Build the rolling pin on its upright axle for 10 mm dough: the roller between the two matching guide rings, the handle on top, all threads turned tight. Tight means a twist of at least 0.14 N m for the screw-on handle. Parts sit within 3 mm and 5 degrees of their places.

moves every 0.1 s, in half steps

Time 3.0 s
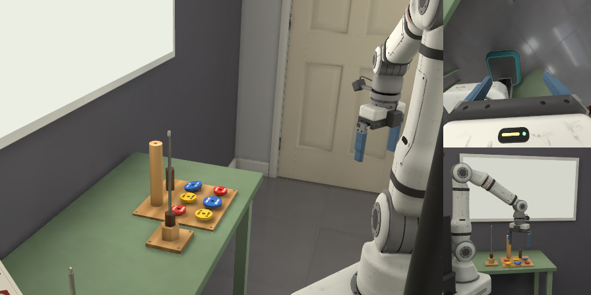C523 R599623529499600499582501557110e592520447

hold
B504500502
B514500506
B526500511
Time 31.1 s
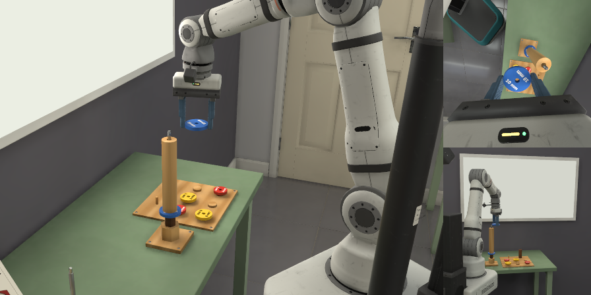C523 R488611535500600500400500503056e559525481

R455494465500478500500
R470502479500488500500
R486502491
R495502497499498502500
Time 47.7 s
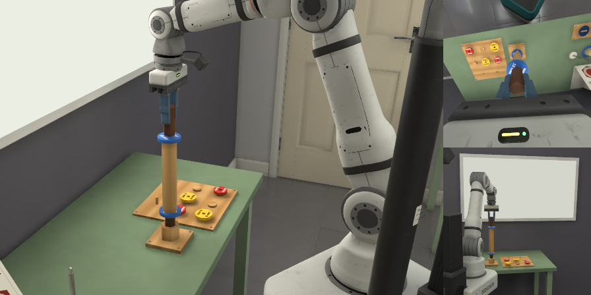C523 R473608534500600499464499407025e549528485

R500500500502500501513
hold
hold
hold
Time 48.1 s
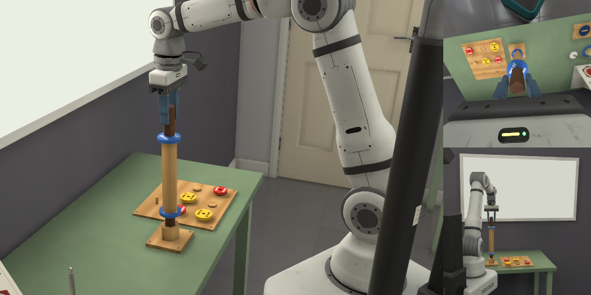C523 R473608534500600500464500407038e549528484

R500498500500492500500
R500500500500456500500
R500500500501416498500
R500500500501396498500
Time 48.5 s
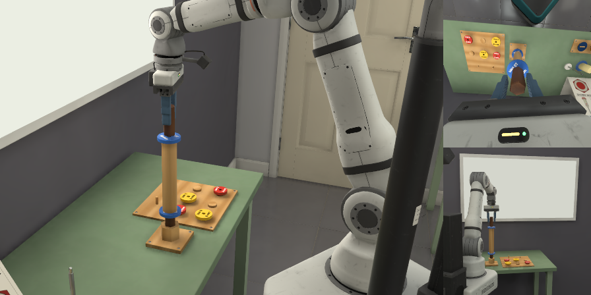C523 R473608534500600500495500400038e549528484

R500500500500392500500
R500500500500390500500
R500498500500390500500
R500498500501392498500
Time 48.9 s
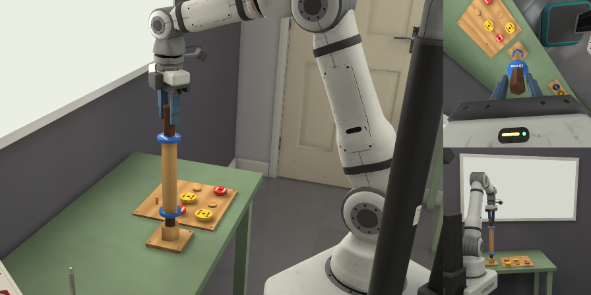C523 R473608534500600500569500427038e549528484

R500500500501392498500
R500500500501390498500
R500500500500390500500
R500500500500392500500
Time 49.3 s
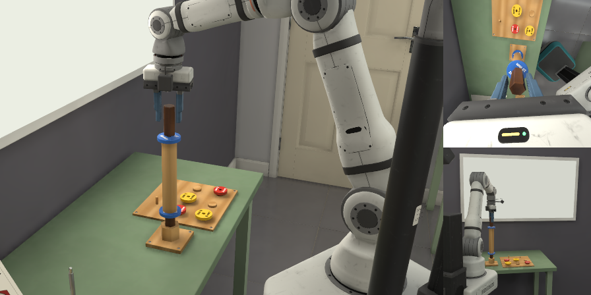C523 R473608534500600500600500499038e549528484

R501500498501392498500
R501500498501392498500
R500500500501390498500
R499498502501390498500
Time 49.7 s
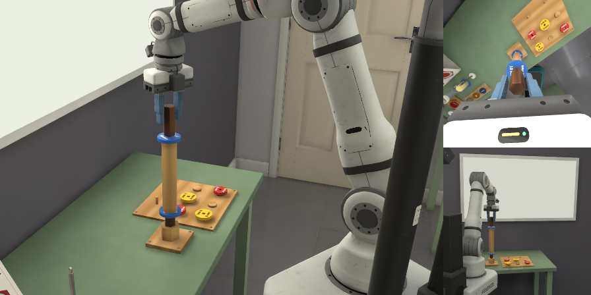C523 R473608534500600500570500571038e550528484

R500498500501392498500
R501500498501392498500
R500500500500392500500
R500500500500390500500
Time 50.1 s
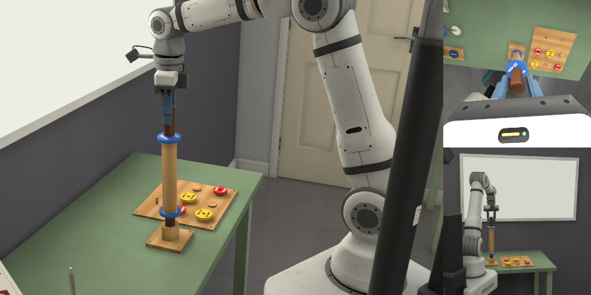C523 R473608534500600500497500600038e550528484

R500500500501390498500
R500500500501392498500
R500500500501392498500
R502500501501392498500
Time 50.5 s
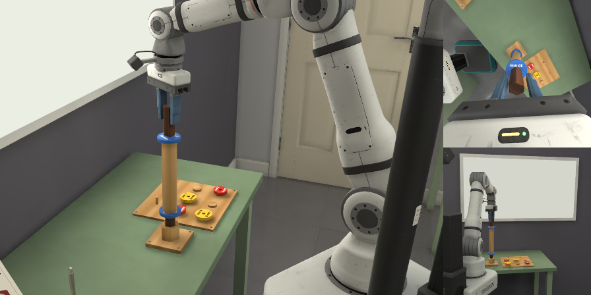C523 R473608534500600500426500567038e549528484

R500498500501390498500
R500498500500390500500
R500500500500398500500
R501500498500436500500
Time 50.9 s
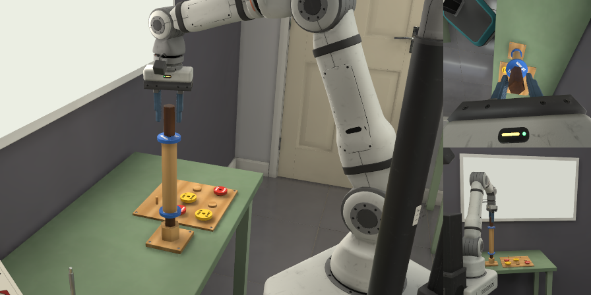C523 R473608534500600500400500495038e550528484

hold
R500500500
R502500501500500500500
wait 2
R500500500500500500475
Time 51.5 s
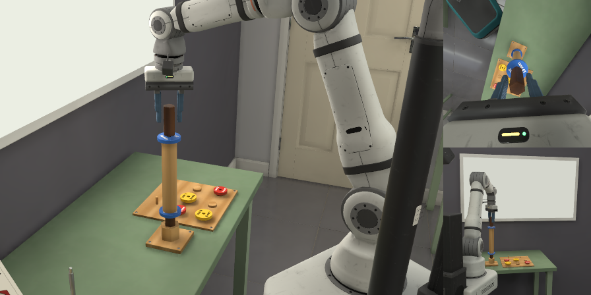C523 R473608534500600500401500484038e550528484

hold
hold
hold
hold
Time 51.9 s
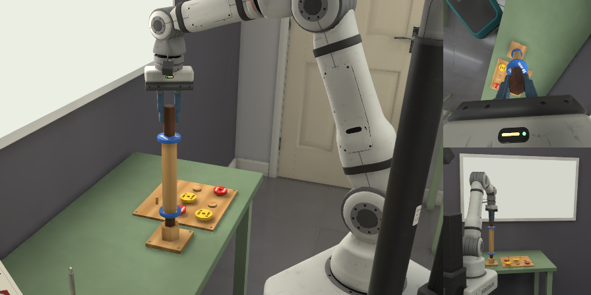C523 R473608534500600500401500484025e550528484

hold
R500498500500508500500
R500498500500546500500
R500498500500586500500
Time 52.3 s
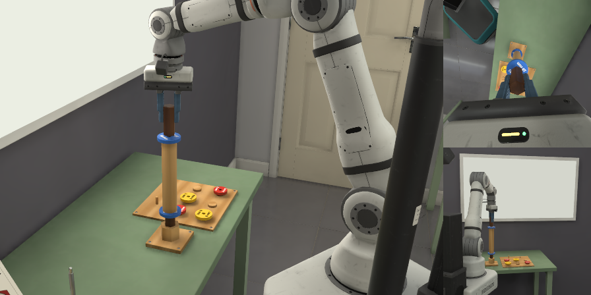C523 R473608534500600500400500507025e550528484

R500498500500604500500
R500498500499608502500
R500498500499610502500
R498498499501610503500
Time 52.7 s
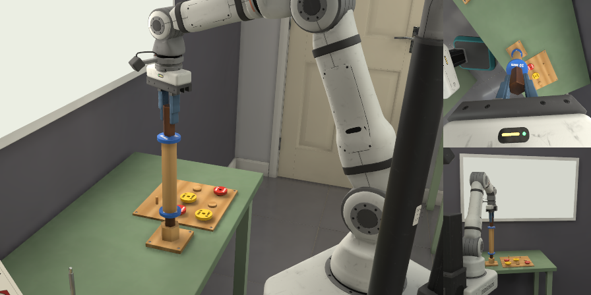C523 R473608534501600500436501576025e549528485

R498498499501608503500
R498498499501608503500
R499498502500610504500
R499498502500610504500
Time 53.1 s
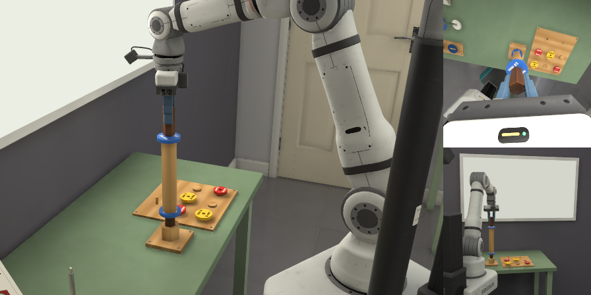C523 R473608534501600499511501599025e549529485

R499498502501610503500
R500498500501608503500
R500498500503608504500
R500498500502610501500
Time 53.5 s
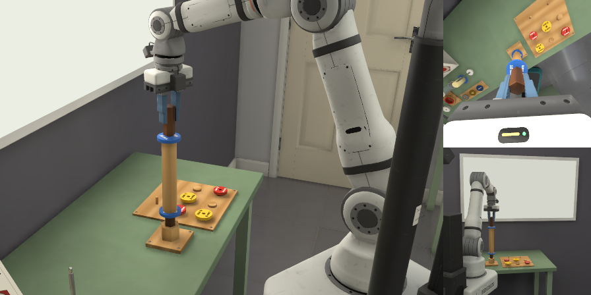C523 R473608534500600499579500561025e549528485

R500498500502610501500
R500498500502608501500
R500498500501608503500
R499498502501610503500
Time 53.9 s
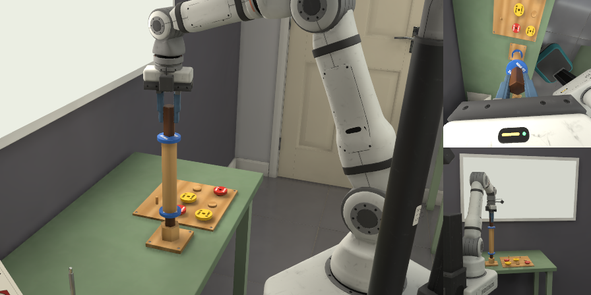C523 R473608534500600499599500486025e549528485

R499498502501610503500
R500498500501610503500
R500498500501610503500
R500500500501608503500
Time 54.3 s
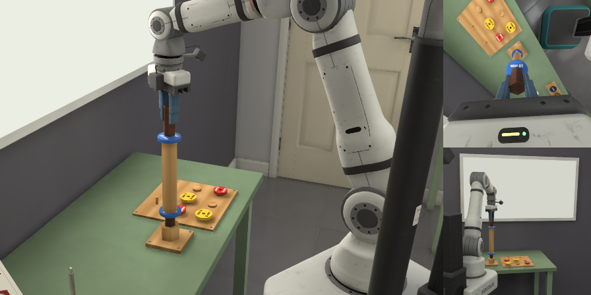C523 R473608534500600499566499425025e549528485

R500500500501608503500
R500500500501610503500
R497498501501610503500
R497498501502602501500
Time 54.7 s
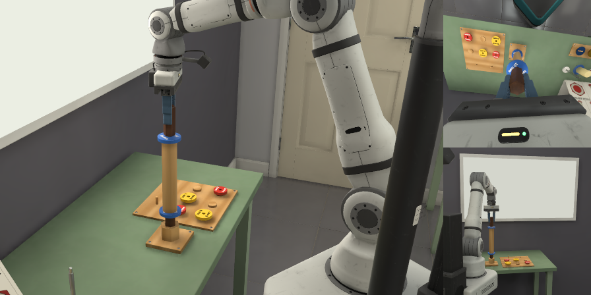C523 R473608534501600499482499402025e549529485

R500498500502564501500
hold
R500498500502504501500
hold
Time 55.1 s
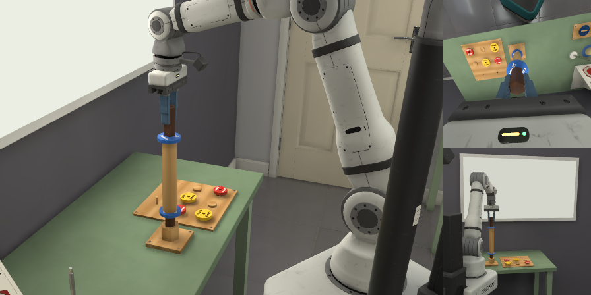C523 R473608534501600499463500407025e549529485

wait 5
R502496501
hold
hold
hold
R499496502502500501513
hold
hold
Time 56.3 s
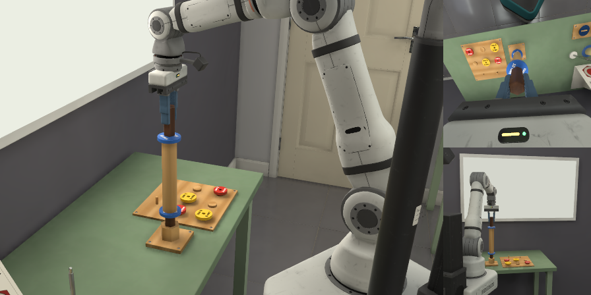C523 R473608534501600499463499407026e549529485

hold
R501500498
hold
R500500500500476500500
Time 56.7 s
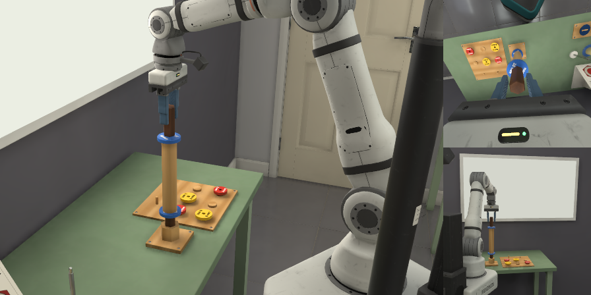C523 R473608534500600500463500407038e549528484

R500500500500434500500
R500500500500402500500
R501500498500392500500
R500500500501392498500
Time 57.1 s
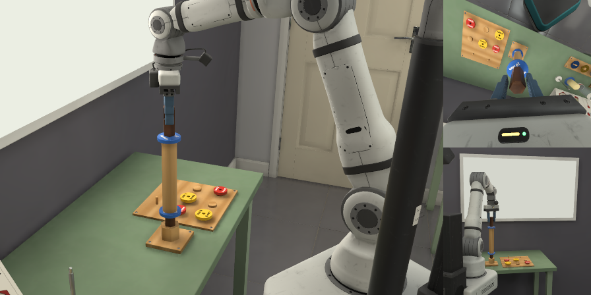C523 R473608534500600500524500403038e550528484

R500500500501392498500
R500500500500390500500
R502500501500390500500
R502500501501392498500
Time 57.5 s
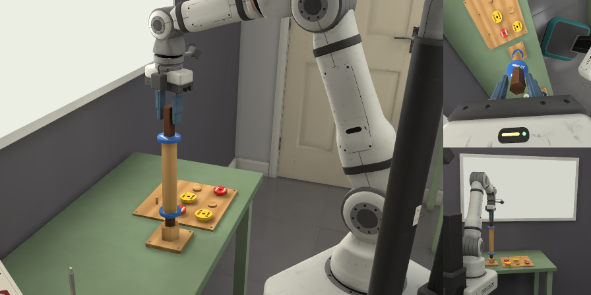C523 R473608534500600500581500442038e550528484

R500500500501392498500
R498500499501392498500
R500498500500392500500
R500498500500390500500
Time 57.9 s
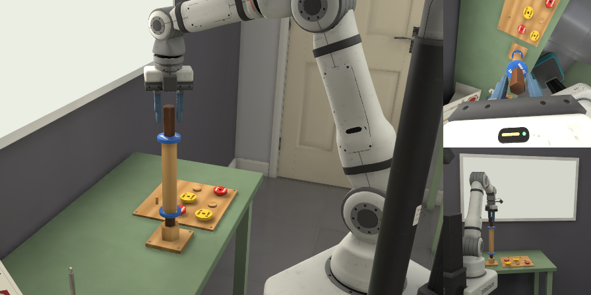C523 R473608534500600500596500528038e549528484

R500500500501390498500
R501500498501392498500
R500500500501392498500
R502500501501390498500
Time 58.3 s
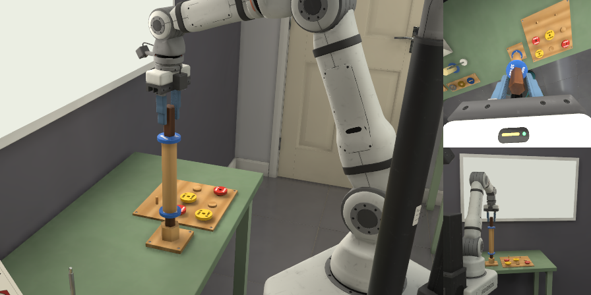C523 R473608534500600500547500589038e550528484

R500500500501390498500
R500500500501392498500
R500498500500392500500
R500498500500392500500
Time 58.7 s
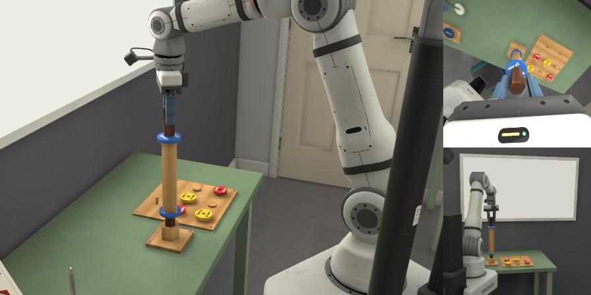C523 R473608534500600500468500595038e550528484

R500500500501390498500
R500500500501390498500
R500500500501392498500
R501500498501392498500
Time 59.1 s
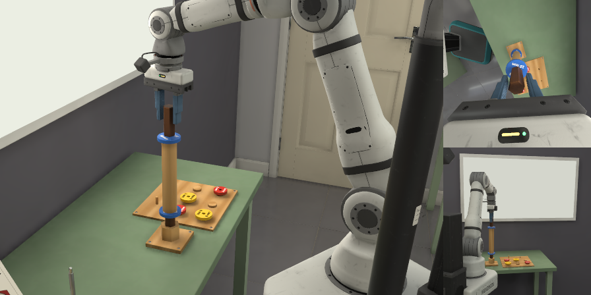C523 R473608535500600500410500543038e549528484

R501500498500390500500
R500500500500414500500
R502498501500458500500
R500498500
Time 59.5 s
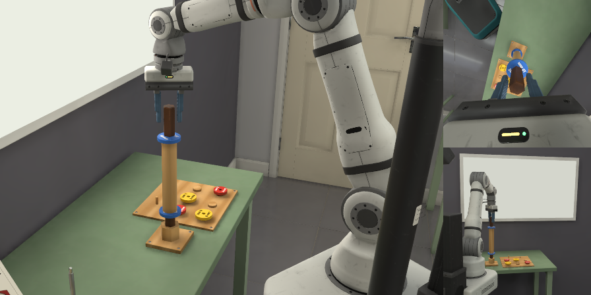C523 R473608534500600500401500485038e550528484

hold
hold
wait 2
R500502500
hold
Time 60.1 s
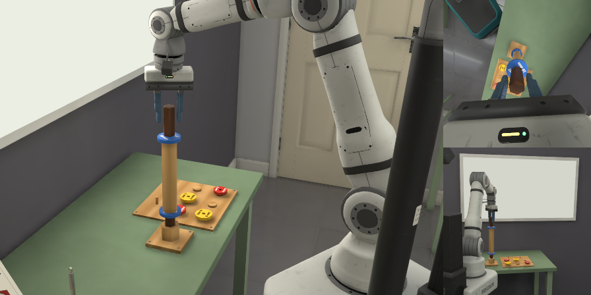C523 R473608534500600500401500485038e550528484

hold
hold
R500500500500500500475
hold
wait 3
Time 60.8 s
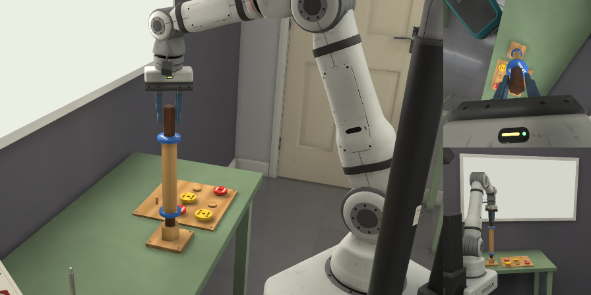C523 R473608534500600500401500485028e549528484

hold
hold
hold
R501498498500524500500
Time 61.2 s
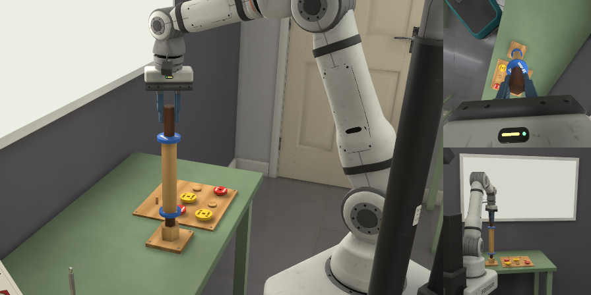C523 R473608534500600500401500487025e549528484

R501498498500566500500
R500500500500598500500
R500500500499608502500
R500500500499608502500
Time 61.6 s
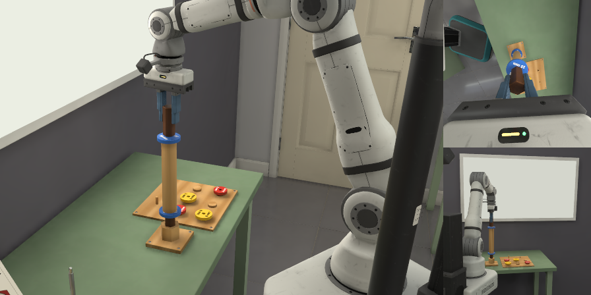C523 R473608534500600500416500554025e549528484

R500498500499608502500
R498498499501610503500
R498498499501610503500
R498500499500608504500
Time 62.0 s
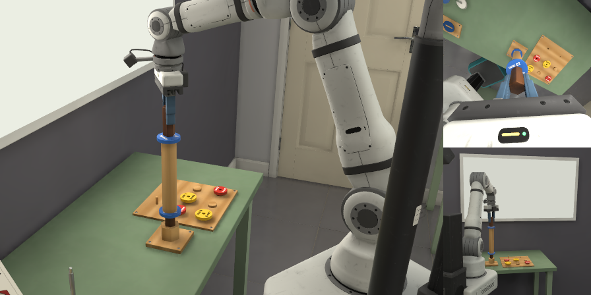C523 R473608534501600500481500598025e549529485

R499500502500608504500
R499500502501610503500
R499500502501610503500
R500500500501608503500
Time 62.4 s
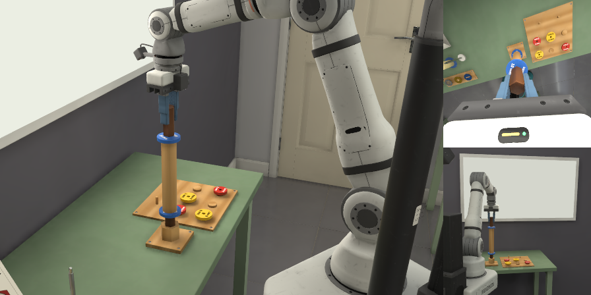C523 R473608534501600499557500582025e549529485

R500500500501608503500
R498500499502608501500
R497498501502610501500
R499498502501610503500
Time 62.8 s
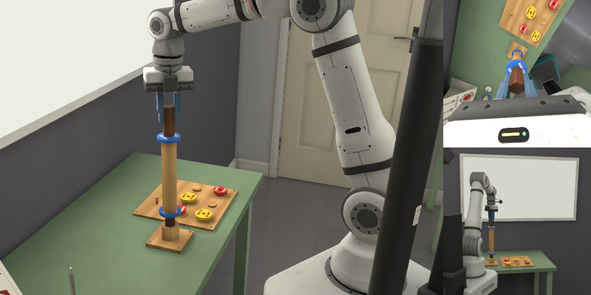C523 R473608534501600499599499515025e549529485

R501498503501608503500
R500500500501608503500
R500500500502610501500
R500500500502610501500
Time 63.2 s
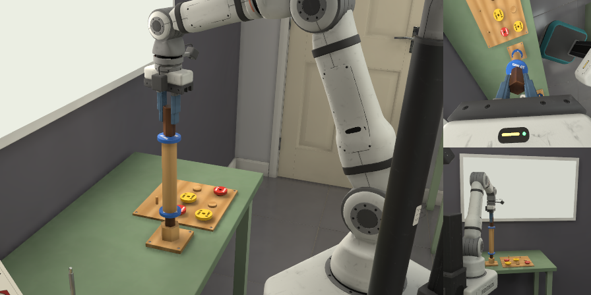C523 R473608534501600499580499439025e549529485

R500500500501608503500
R500500500502608501500
R500500500502610501500
R499500502502610501500
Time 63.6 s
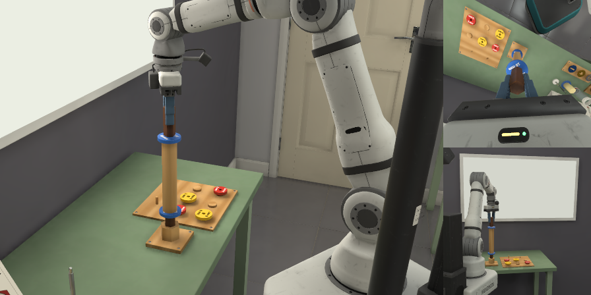C523 R473608534501600499511499401025e549529485

R499498502501608503500
R500498500502584501500
R500498500502542501500
hold
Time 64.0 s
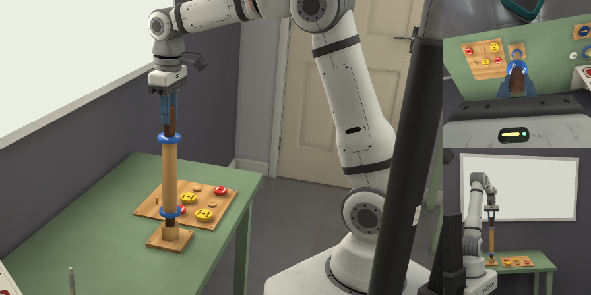C523 R473608534500600499464499407025e549529485

R500498500502502501500
hold
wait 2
R501498503502500501513
hold
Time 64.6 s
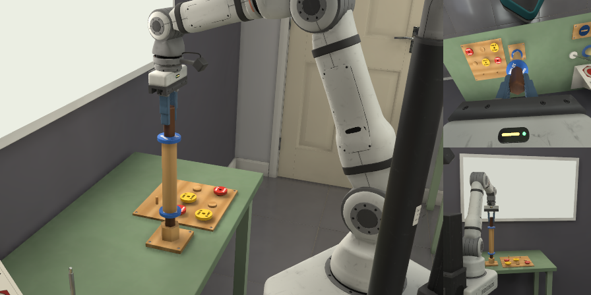C523 R473608534501600499463499407025e549529485

hold
R500498500
hold
hold
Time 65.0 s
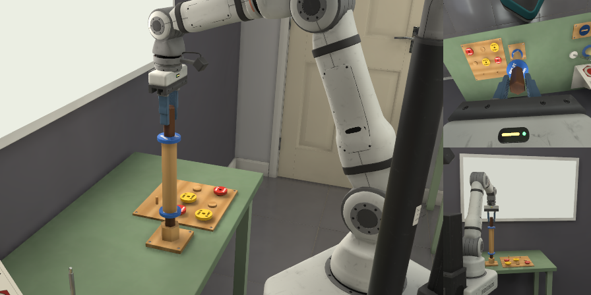C523 R473608534500600500463500407037e549528485

hold
hold
R500500500500476500500
R500500500500432500500
